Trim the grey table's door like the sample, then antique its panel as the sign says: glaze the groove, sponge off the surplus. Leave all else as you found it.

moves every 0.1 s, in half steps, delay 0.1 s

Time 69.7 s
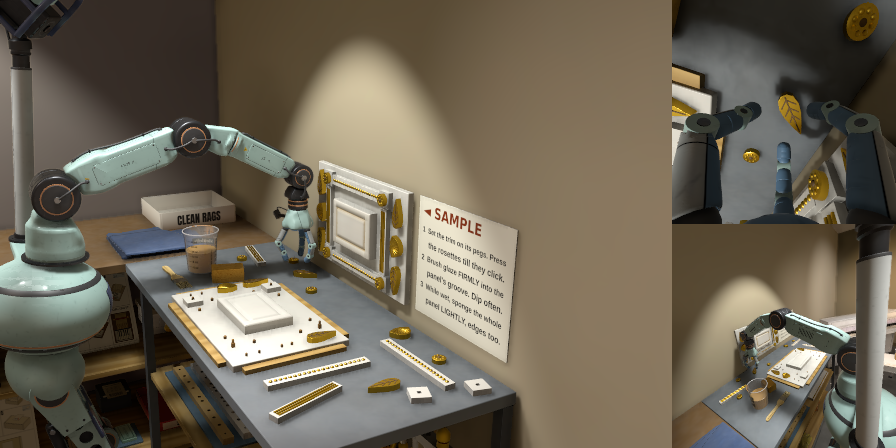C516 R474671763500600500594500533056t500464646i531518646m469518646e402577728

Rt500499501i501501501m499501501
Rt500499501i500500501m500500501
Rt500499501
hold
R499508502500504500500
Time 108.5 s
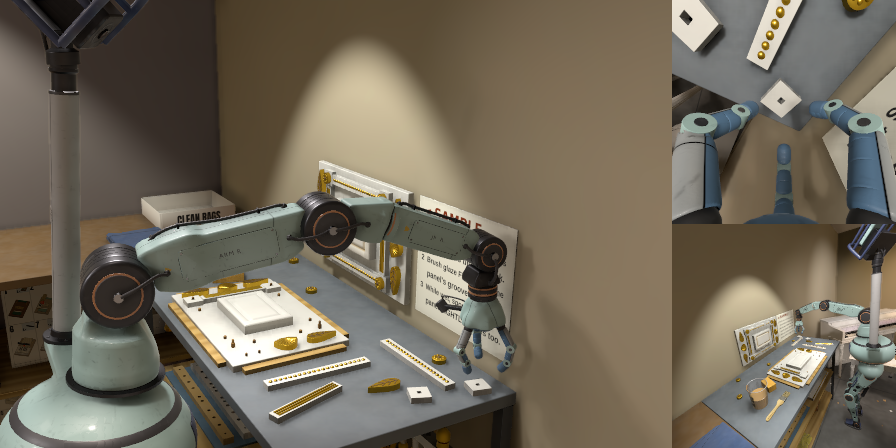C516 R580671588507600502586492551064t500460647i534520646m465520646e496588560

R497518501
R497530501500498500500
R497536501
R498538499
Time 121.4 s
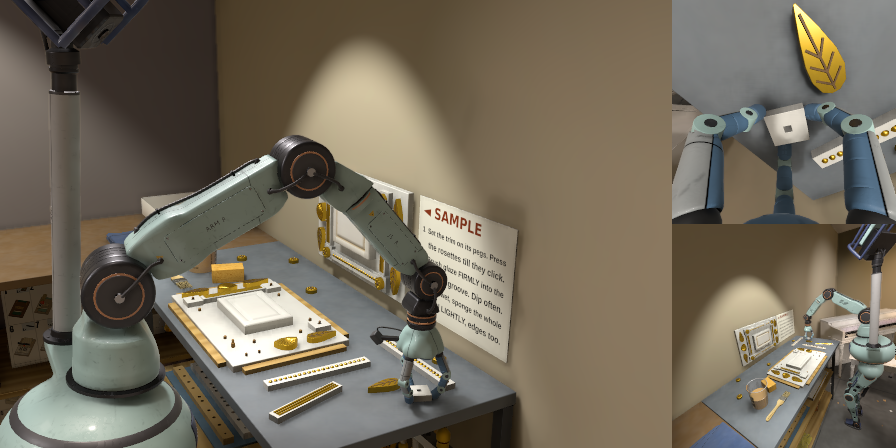C516 R546683579500600500562499579049t500468647i528516647m472517647e486562558

R479454509500496500500
R460456519500496500500
R436464529499494502500
R417478539499492502500
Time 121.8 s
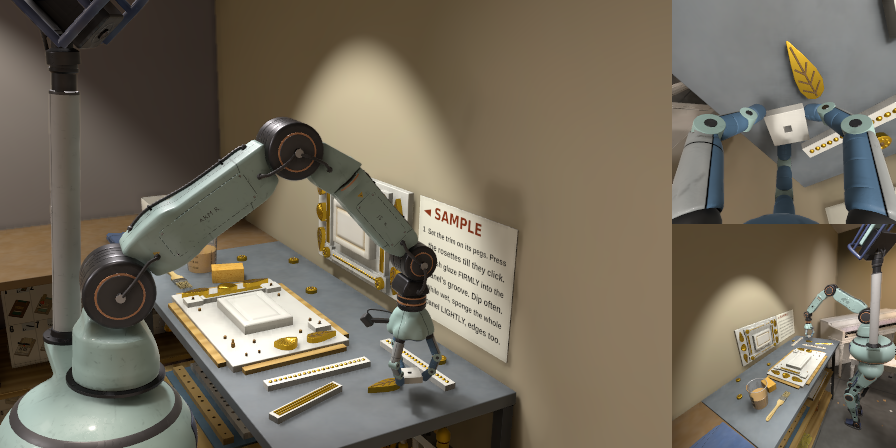C516 R539673582501600500560499580049t500468647i528516647m472517647e480554558

R407488545500490500500
R401494546500490500500
R401498546499488502500
R400500548499488502500
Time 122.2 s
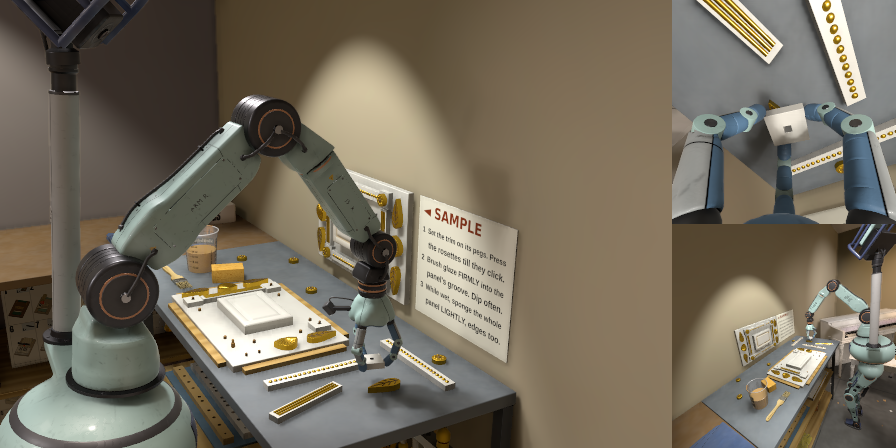C516 R519671592501600500553500585049t500468647i528516647m472517647e470544563

R401500546499488502500
R401500546502488501500
R401500546502488501500
R401500546501488503500
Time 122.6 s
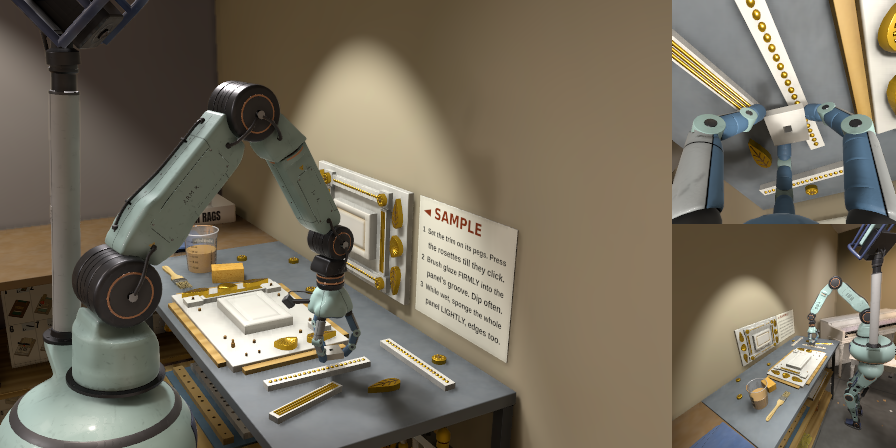C516 R497671602501600500545500589049t500468647i528516647m472517647e459539568

R402500544499488502500
R404500545499488502500
R401500546502488501500
R401500546502488501500
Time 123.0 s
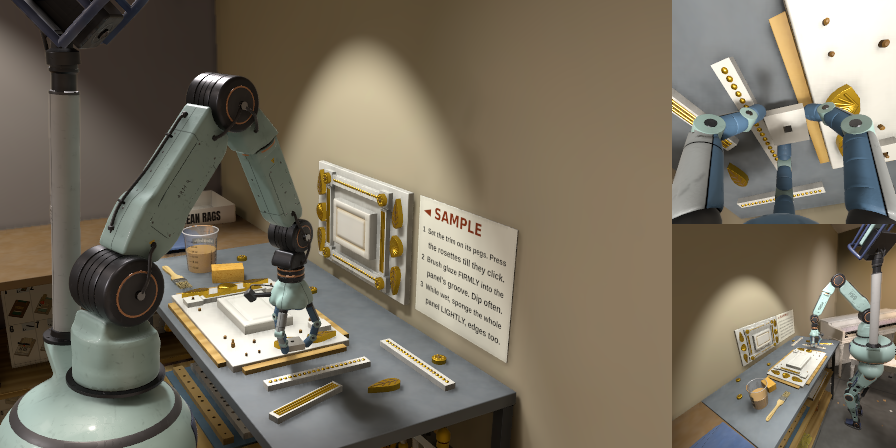C516 R475671612501600499537500593049t500468647i528516647m472517647e449536574

R401500546499490502500
R407500545499490502500
R413500541501492503500
R427500533502494501500
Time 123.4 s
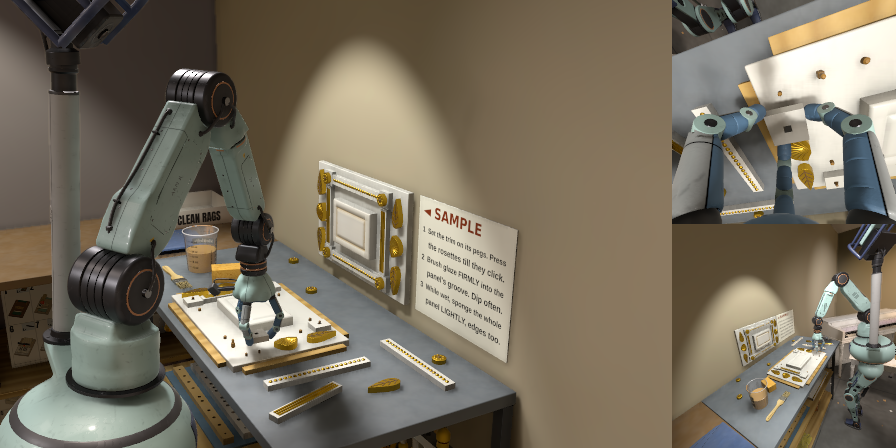C516 R454671622501600499529500596049t500468647i528516647m472517647e439534580

R442500527
R460500519501498503500
R473500512
R487500507i494495498
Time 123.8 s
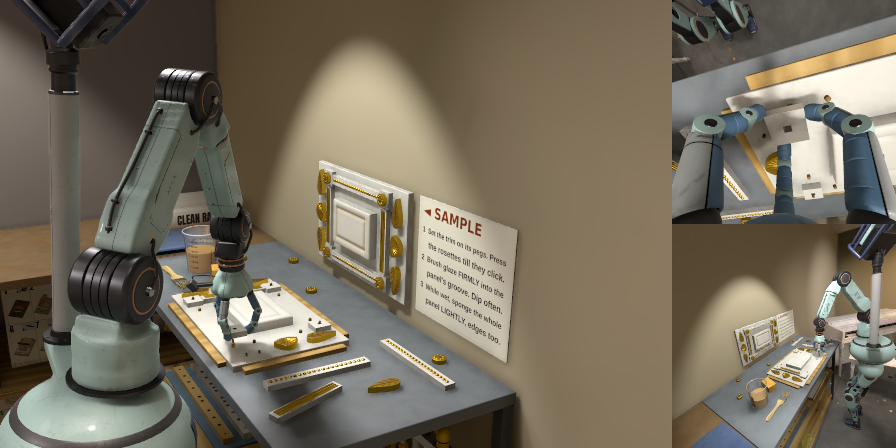C516 R443671627500600500527500596049t500468647i528516647m472517647e432534584

hold
hold
hold
R500508500
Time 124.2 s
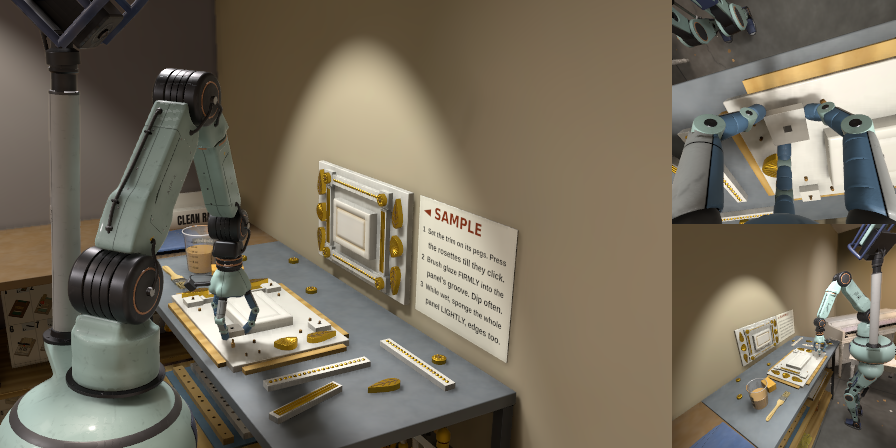C516 R442671628500600500527500596049t500468647i528516647m472517647e431535584

R500516500500498500500
R502518501
R502516501
R500516500
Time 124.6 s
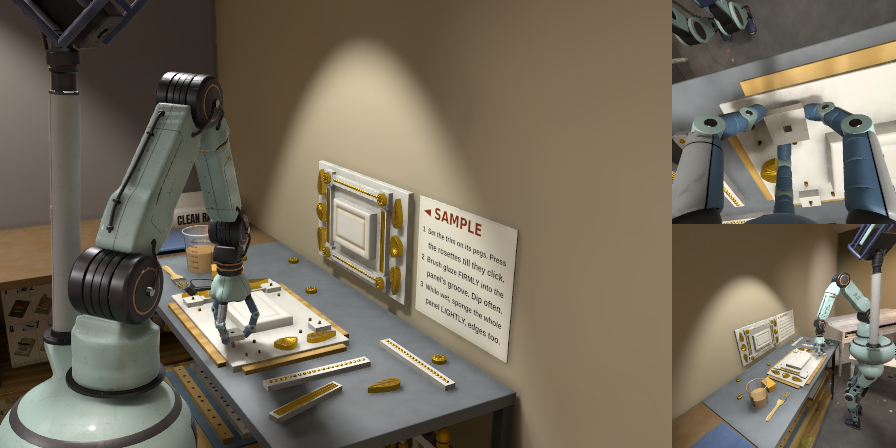C516 R442674628500600500526500596049t500468647i528516647m472517647e432536586

R500516500
R500516500
R500516500
R500516500
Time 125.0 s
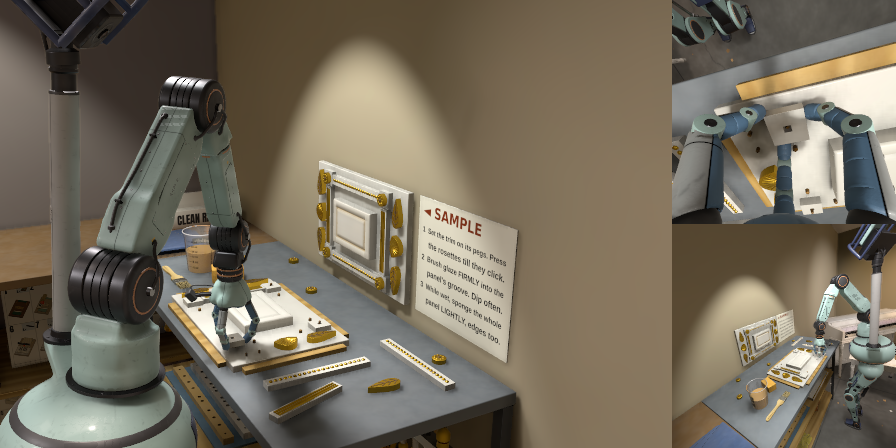C516 R442678628500600500526500596049t500468647i528516647m472517647e433538588

R500514500
R500508500
hold
hold
Rt500503499i497498499m503497499
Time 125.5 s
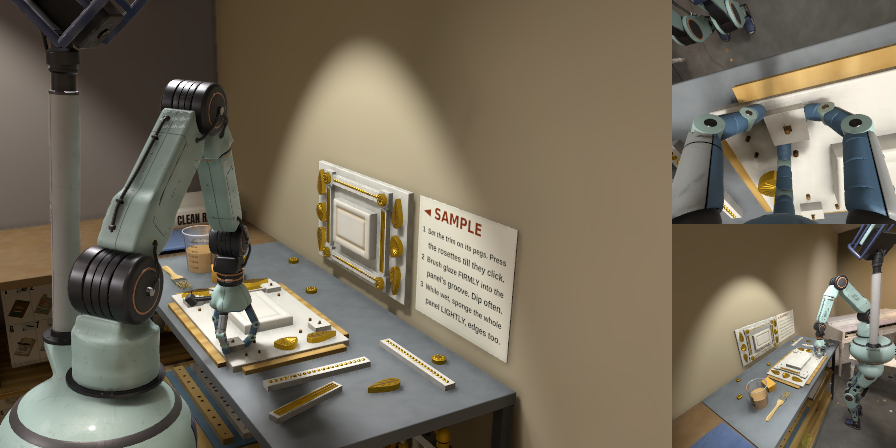C516 R442680628500600500526500596050t500467647i529516647m472517647e433540590

Rt500499500i500500501m501500500
Rt500498500i502501500m498501500
Rt500496500i504502500m496502500
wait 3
Ri502501500m498501500
R500496500m497501501
R500486500i502501501
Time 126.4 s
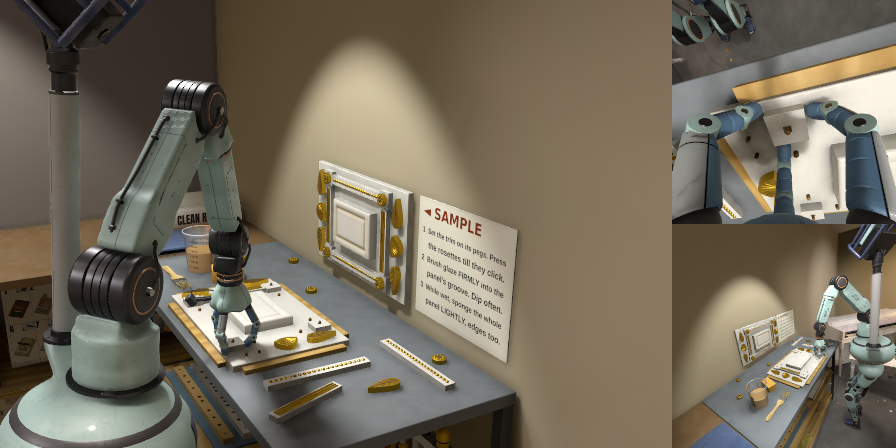C516 R442680628500600500526500596056t500463647i531518646m469518646e433540590

R503474499500502500500i500500501m499500500
R504468497500504500500i499500500m501499500
R514470492500512500500m501500499
R531476485498520499500
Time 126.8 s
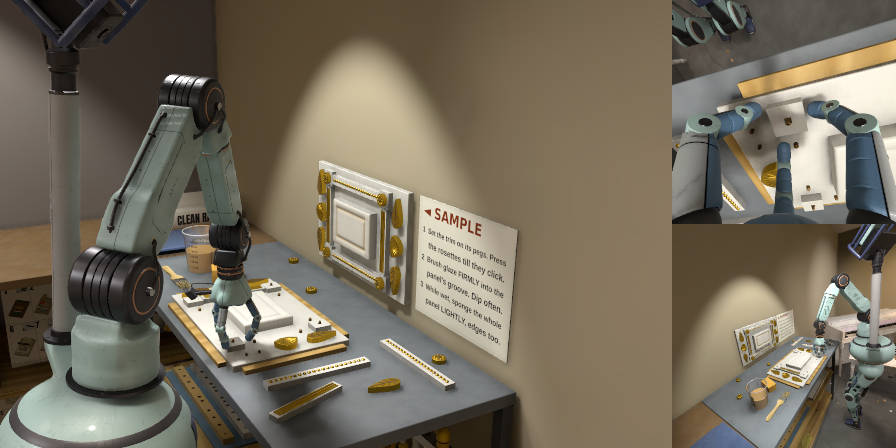C516 R442675628500600500528500596059t500463647i533519647m467519647e432537587

R552482476498534499500
R568488469500548500500
R579492461500564500500
R588496457500576500500
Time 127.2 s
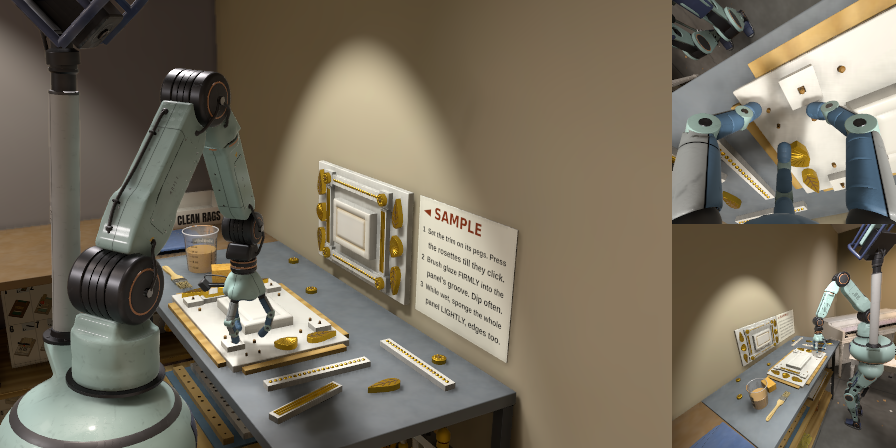C516 R452671623500600500550500586058t500463647i532518647m468519646e437534581

R589498458499580497500
R589500458499580497500
R586500461499574497500
R580500462498566499500
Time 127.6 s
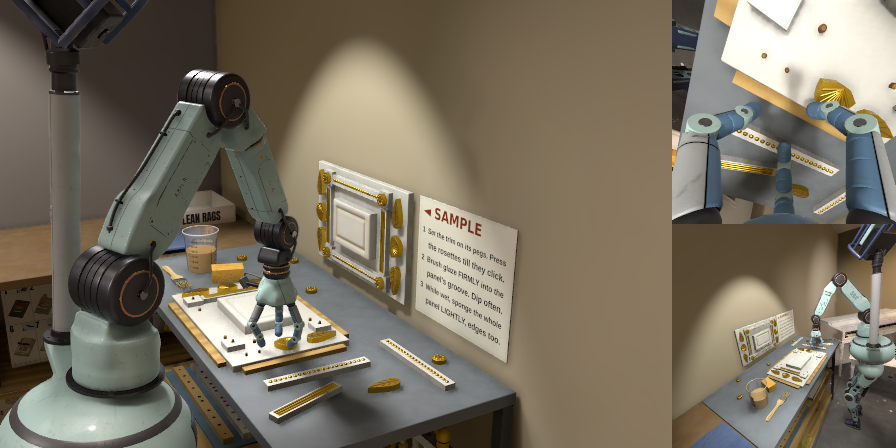C516 R472671613500600500590500543058t500463647i532518647m468519646e446535575

R571502466500554500500
R557504472501538498500
R541504479499524497500
R527506488498514499500
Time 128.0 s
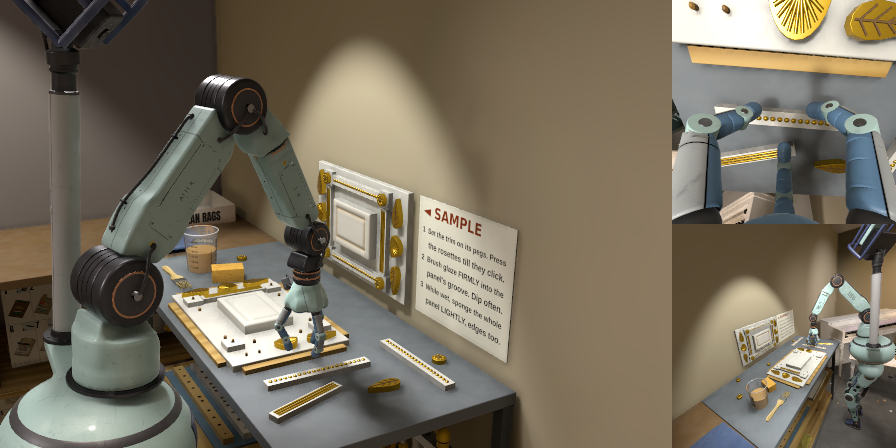C516 R488671606500600500600500503058t500463647i532518647m468519646e454536571

R516506493
hold
hold
hold
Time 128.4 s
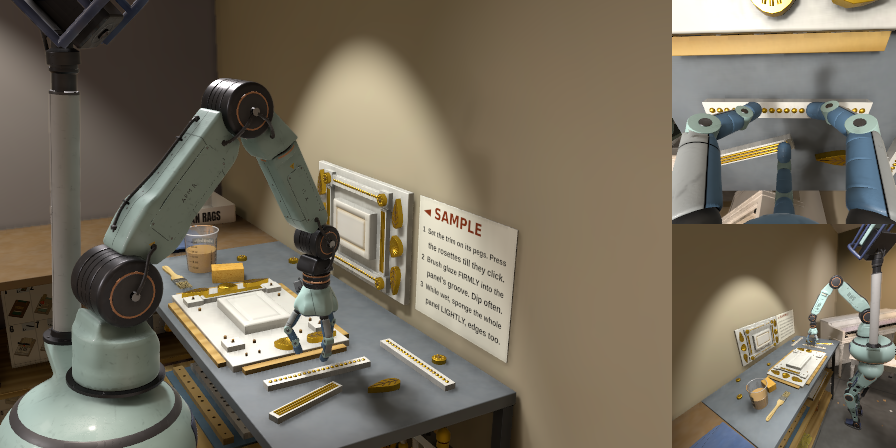C516 R492672604500600500600500496058t500463647i532518647m468519646e456538570

hold
R501508503
R503518504
R503528504
R504536505
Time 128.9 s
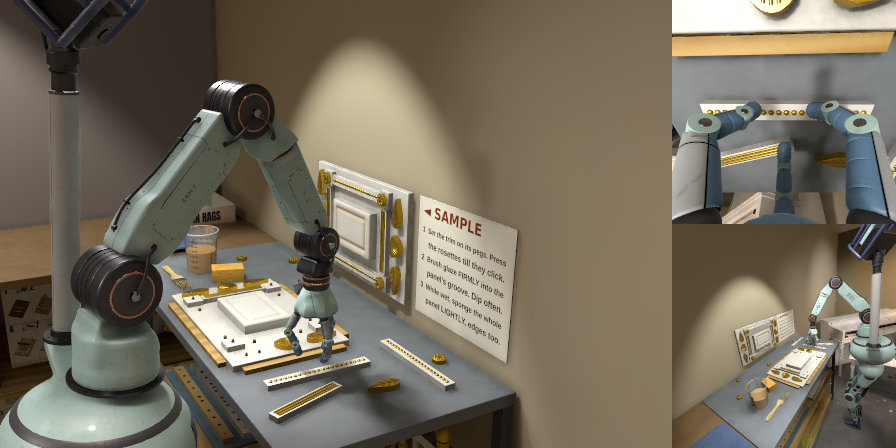C516 R492674604500600500600500496058t500463647i532518647m468519646e457539572

R503540504
R501536503
R500528500
R500520500
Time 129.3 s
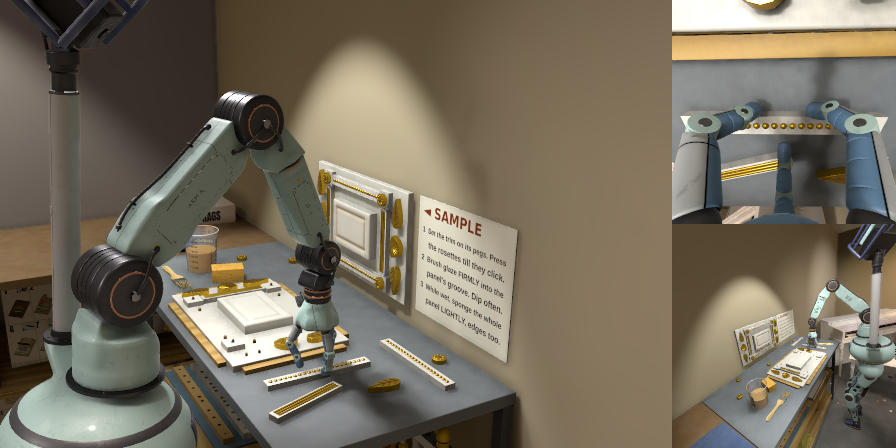C516 R492682605500600500600500496058t500463647i532518647m468519646e461544575

R500510500
hold
hold
Rt500507500i495497500m504497501
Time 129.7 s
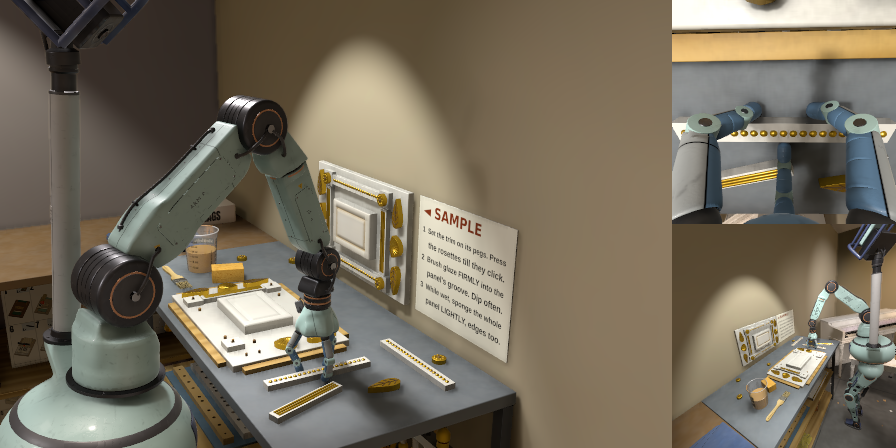C516 R492685605500600500600500496058t500463647i532518647m468519646e462546576

Rt500513500i489494500m510494501
Rt500509499i490494500m510494500
Rt500506500i495497500m505497500
Rt500502499i498499499m502498499
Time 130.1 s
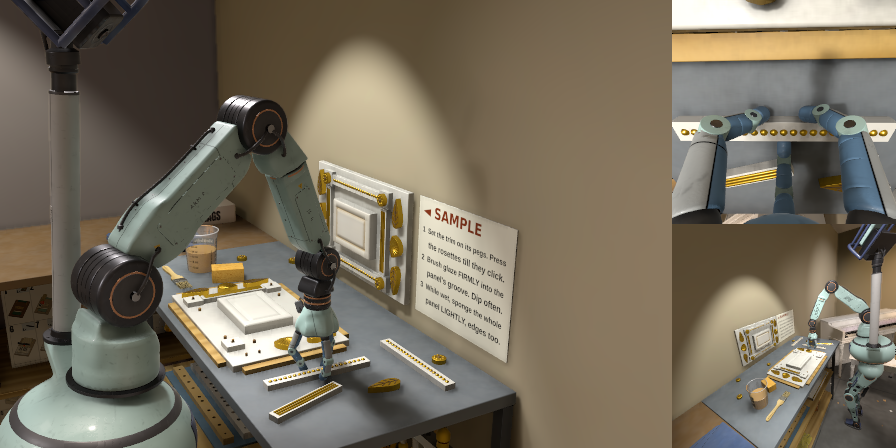C516 R492684605500600500600500496039t500473647i523513647m475514647e462546576

Rt500506498i495497497m506496497
Ri494497497m508496497
Rt500506498i494497498m508495497
hold
